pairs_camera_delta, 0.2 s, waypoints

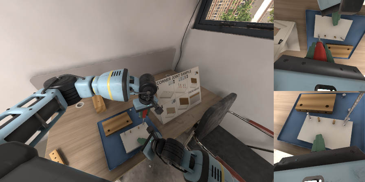R 16 276 508, -57 23 79, 60 -53 60, 0. L 39 129 504, -1 74 68, -93 24 -28, 27. Base. Camera 579, 0 -76 -65

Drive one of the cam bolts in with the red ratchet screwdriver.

R: position x=+1 y=+7 z=+5 rotation rx=-0.9 ry=+0.6 rz=-0.6 | L: position x=+0 y=-1 z=+1 rotation rx=+0.5 ry=-19.2 rz=-17.4 grip=-27 | base forward=+0 left=+0 turn_left=+0.0
